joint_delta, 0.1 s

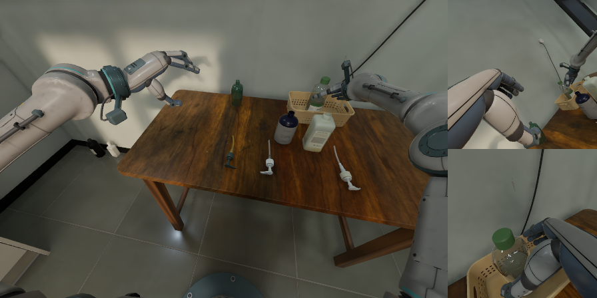R joints 124 25 10 50 -17 -19 67, 818 -373 130, 60 46 -66, 59 -81 -3, 93, tips 15 -8 122, 21 102 120, 4 103 123, -13 102 120, -28 100 99. L joints 106 81 101 122 -63 -30 6, 523 128 292, 52 -53 -67, -48 48 -74, 75, tips 15 -3 122, 21 -92 122, 4 -93 123, -12 -93 119, -28 -93 103. Torso joints 589. Camera 130 6 494, 68 5 -73, 7 -100 0

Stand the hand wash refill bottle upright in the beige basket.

R582533479565494483487500t500500500i500500499m500500500r500500500l500500500 L500500500500499500501501t500501500r500500500l500500500
